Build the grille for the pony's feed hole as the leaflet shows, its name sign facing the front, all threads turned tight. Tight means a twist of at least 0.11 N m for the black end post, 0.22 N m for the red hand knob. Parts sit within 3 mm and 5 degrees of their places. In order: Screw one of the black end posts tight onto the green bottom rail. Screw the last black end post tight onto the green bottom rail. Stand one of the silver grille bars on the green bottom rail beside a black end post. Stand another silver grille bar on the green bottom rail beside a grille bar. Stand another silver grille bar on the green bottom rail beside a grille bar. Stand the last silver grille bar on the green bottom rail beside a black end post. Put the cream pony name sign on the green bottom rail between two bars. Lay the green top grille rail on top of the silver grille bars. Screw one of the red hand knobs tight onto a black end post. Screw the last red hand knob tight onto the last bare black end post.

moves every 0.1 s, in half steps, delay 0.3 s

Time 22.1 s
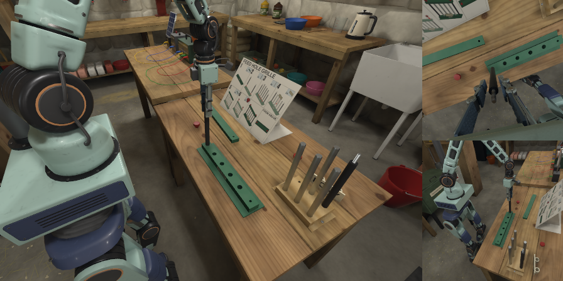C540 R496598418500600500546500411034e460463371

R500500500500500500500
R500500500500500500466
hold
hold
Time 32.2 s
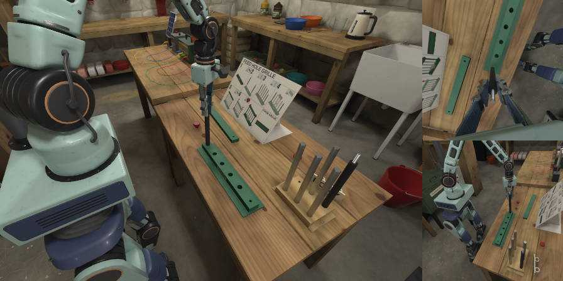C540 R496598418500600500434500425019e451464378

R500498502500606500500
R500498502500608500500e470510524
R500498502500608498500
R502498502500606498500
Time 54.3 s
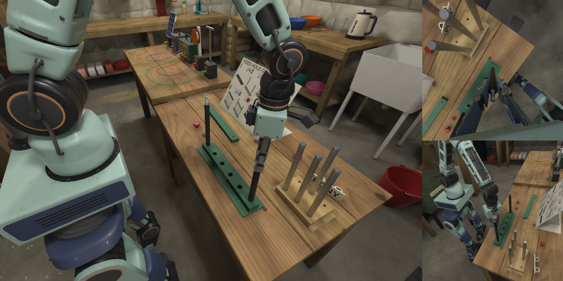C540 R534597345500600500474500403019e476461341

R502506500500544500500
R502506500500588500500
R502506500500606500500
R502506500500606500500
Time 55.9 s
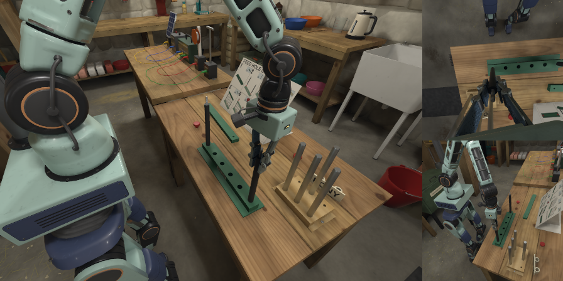C540 R534597345499600500455499589019e474466362

R506504499498608498500
R506504499498608498500e498526546
R506502499498608498500
R506502499498608500500
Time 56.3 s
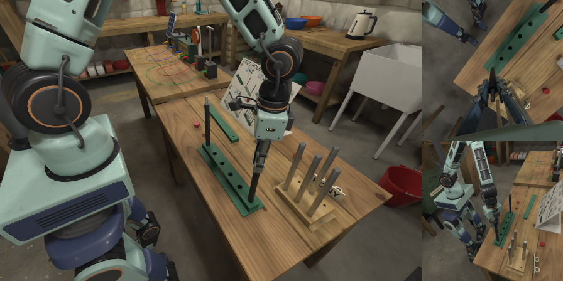C540 R534598346499600501533500594019e473470370

R506502499498608500500
R506502499498608498500e498538548
R506502499498608498500
R504502499498608500500
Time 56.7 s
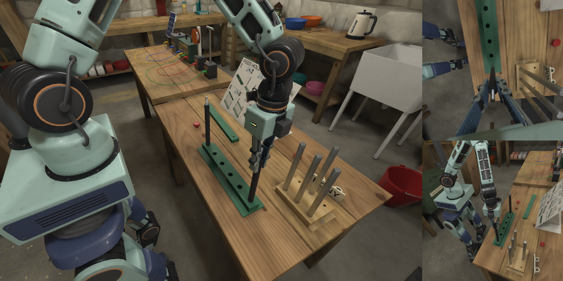C540 R534598346499600501591500542019e473475379

R504502499498610500500
R504502499498610500500e499540540
R504502499498608500500
R504500499498606498500
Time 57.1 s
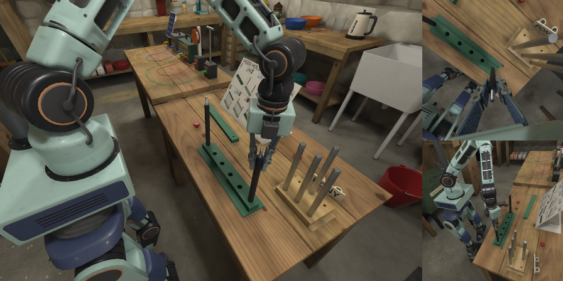C540 R534598346499600501593501464019e472483388

R504500499498606498500e498540532
R504500499498608498500
R504500501498610500500
R504500501498600500500e499538524
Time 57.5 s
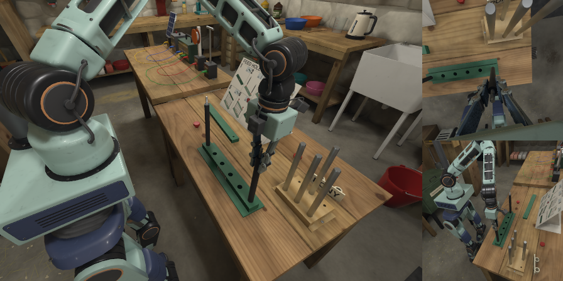C540 R534598346499600501539501408019e472491394

R504500501498564500500
hold
hold
hold
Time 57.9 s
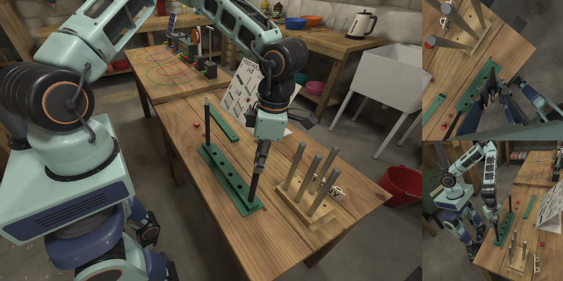C540 R534598345499600501467500406019e472497399

R504502501498500498515
hold
R502500502500500500500
hold
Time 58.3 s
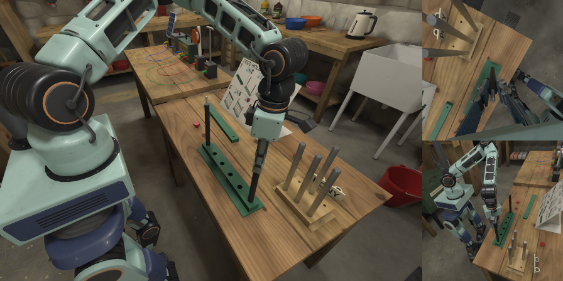C540 R534598345499600500462500407019e472498399

R500500500500476500500
R500500500500430500500
R500500500500398500500e498468482
R500500500500390500500
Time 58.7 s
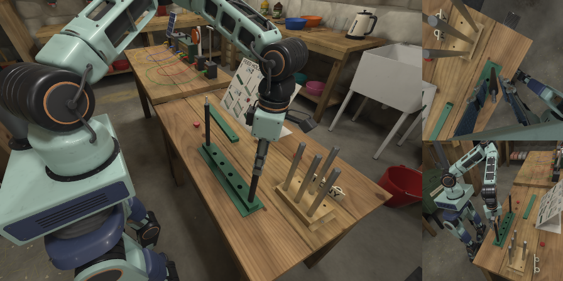C540 R535598345500600500464500407034e472497399

R500500500500388500500
R500500500500388500500e500464472
R498500500500390500500
R500500500500388500500
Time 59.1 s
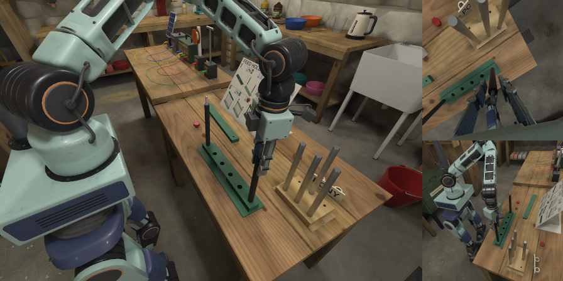C540 R535598346500600500536500407034e472489393

R500498498500388500500e503466466
R500500500500390500500
R500500502500390500500
R500500500500388500500
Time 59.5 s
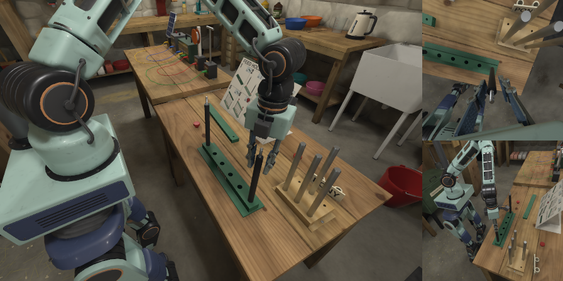C540 R535598345500600500594500465034e472481386

R500500498500388502500e503472460
R500500500500388502500
R500500500500390500500e503476460
R500500500502388500500
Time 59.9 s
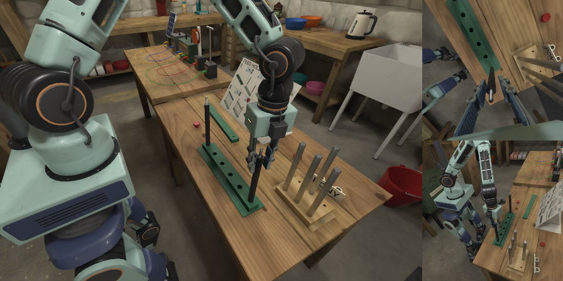C540 R534598345500600500589500546034e473474377

R498500500502388500500
R500500500500388500500
R500500500500388500500e503484466
R500500500500390500500
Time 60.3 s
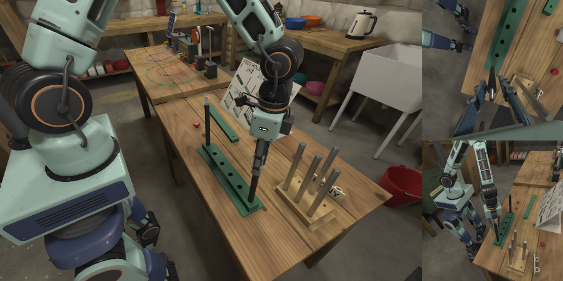C540 R535598345500600500516500599034e474469368

R500500500500390500500
R500500500500390500500
R500500500500388502500
R500500500500386502500e504492468
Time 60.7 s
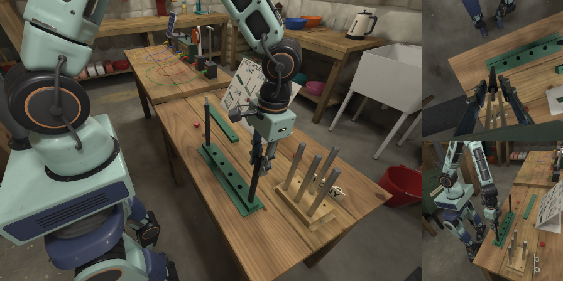C540 R535598346500600500445500584034e474465360

R500500500500388500500
R500500500502390500500
R498500500502392500500
R500500500500390500500
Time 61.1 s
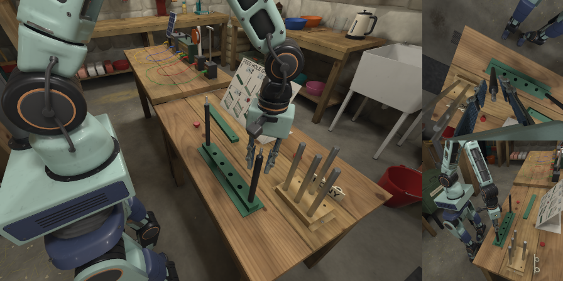C540 R535598346500600500400500504034e475463352

R500500500500388500500e503496474
R500500500500390500500
R500500500500410500500
R500500500502444500500
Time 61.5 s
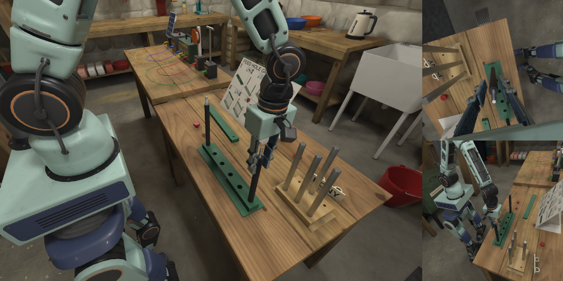C540 R535598346500600500422500437034e476462345

R500500500502476500500
R500500500500492500500
hold
hold
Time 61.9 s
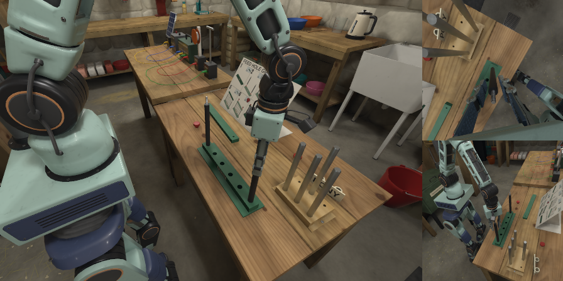C540 R535598345500600500469500405034e477462341

R500500500500502500466
hold
hold
hold
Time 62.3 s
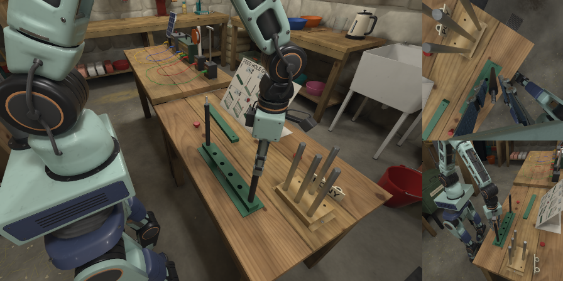C540 R535598346500600500469500405034e477462341

hold
hold
R500500500500524500500
R500500500500566500500
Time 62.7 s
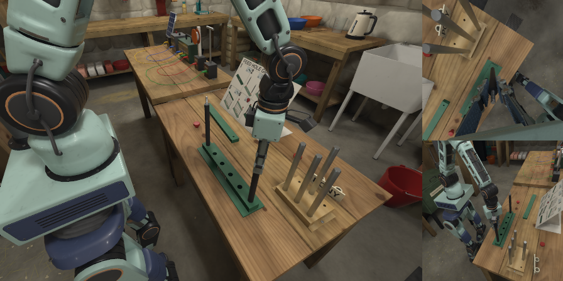C540 R535598345500600500469500405019e477462341

R500500500500596500500
R500500502500604500500e495504536
R502500502500608500500
R502500502498606500500
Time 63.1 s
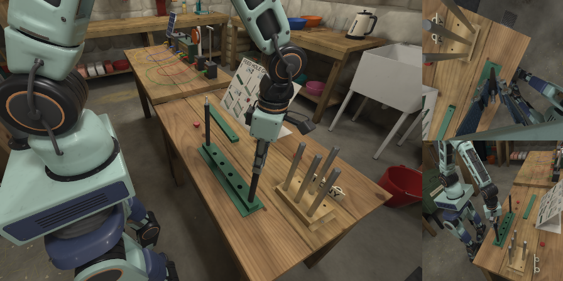C540 R534598345500600500441500419019e477462344

R502498502498606500500
R504498503500608500500
R504498503500606500500e497508538
R504498503500606500500
